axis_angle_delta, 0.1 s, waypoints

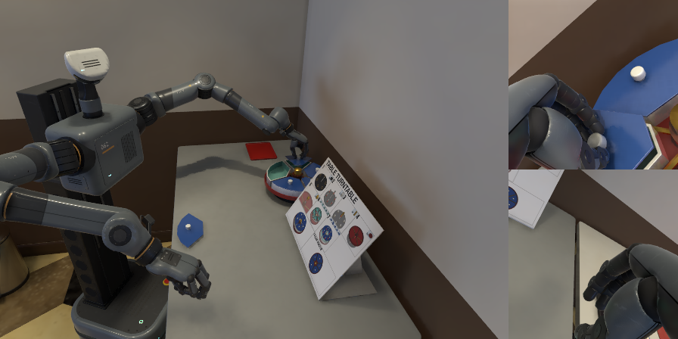R 600 -395 203, 16 2 -99, 98 12 16, 26, tips 16 25 123, 25 68 124, 6 68 124, -13 40 67. L 703 506 126, 1 -1 -100, -91 -42 0, 11, tips 17 -33 123, 25 -62 124, 6 -59 124, -13 -42 57. Base. Camera 880 -849 841, -24 83 -51, 96 29 2

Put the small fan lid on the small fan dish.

right position: 0.0 -0.1 0.0; rotation: 0.71 -0.71 0.04 0.2; gripper: 2.5; thumb: 0.0 0.0 0.0; index: 0.0 0.0 0.0; ring: 0.0 0.0 0.0
left position: 0.0 -0.1 -0.1; rotation: 0.44 -0.62 0.65 0.3; gripper: 0.0; thumb: 0.1 -1.1 -0.3; index: 0.0 0.6 -0.2; middle: 0.0 0.5 -0.2; ring: 0.0 0.1 0.1
base: 0.0 0.0 0.0
